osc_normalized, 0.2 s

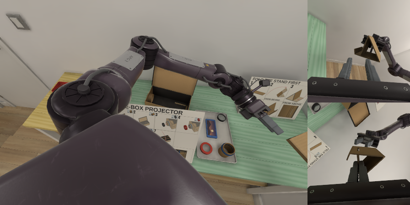R 556 -153 1084, 27 96 2, -77 20 61, 2. L 557 -33 1069, 4 -97 -26, -62 -22 75, 32. Base. Head 54 54. Camera 99 59 1499, 34 48 -81, 81 -59 0

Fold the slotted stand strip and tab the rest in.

[0.114, -0.065, -0.320, -0.060, -0.153, -0.191, 1.00, -0.042, -0.032, -0.291, 0.299, 0.196, 0.198, -0.18, 0.000, 0.000, 0.000, 0.000, 0.000]
